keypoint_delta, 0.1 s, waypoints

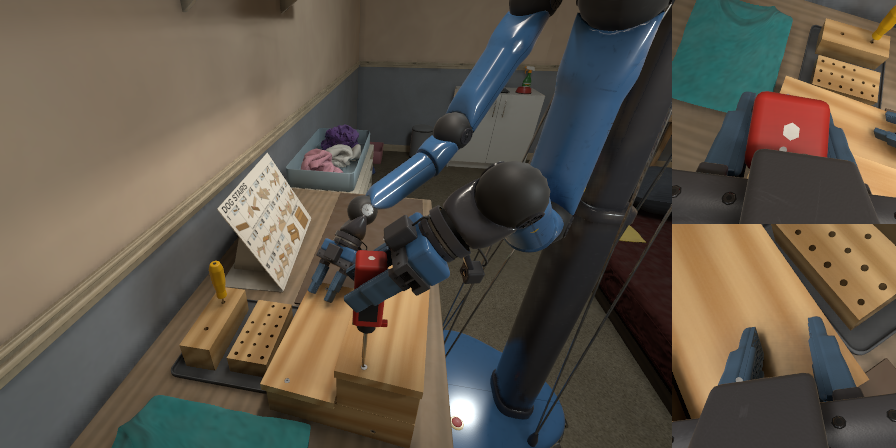R -35 564 612, -45 68 -57, -79 0 62, 40. L 30 319 358, -75 66 5, 8 1 100, 46. Base. Camera 681, 0 52 85, 100 0 0

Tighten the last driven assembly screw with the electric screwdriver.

R500504500503502500503502500 L498506497500500493501501513 B500501500
